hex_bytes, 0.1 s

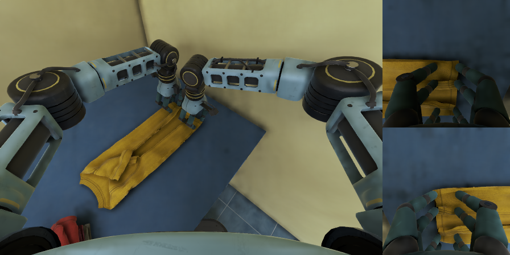R 11 506 373, 0 100 0, -67 0 -74, 32, tips 18 -24 131, 19 24 131, -19 24 131, -19 -24 131. L -81 508 453, 0 100 0, 67 0 75, 32, tips 18 24 131, 19 -24 131, -19 -24 131, -19 24 131. Base. Head 0 56. Camera 536, 0 83 56, 100 0 0

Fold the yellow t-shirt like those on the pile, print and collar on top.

800800800800800800B65800800800800800800800800800800800800800800800800800800B7A800800800800800800800800800800800800800800800800800
